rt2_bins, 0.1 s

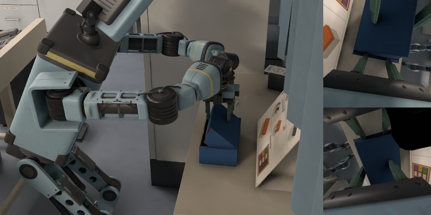R 579 -35 128, 1 0 -100, 99 -12 1, 66. L 600 51 86, -6 -47 -88, -99 11 1, 50. Base. Camera 545 -1572 1085, -10 85 -51, 99 9 -4

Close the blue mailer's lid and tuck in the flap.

0 127 128 126 128 128 128 104 128 128 128 128 128 128 138 128 128 128
